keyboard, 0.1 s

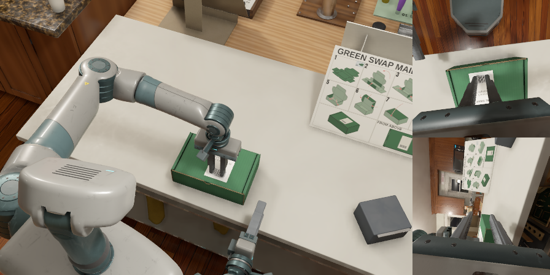R 141 1191 581, 37 10 92, -4 99 -10, 51. L 19 1202 727, 0 100 0, -93 0 37, 24. Base. Camera 1299, -1 82 58, 100 1 0

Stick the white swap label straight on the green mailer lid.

L> d3 r14 w8 z31
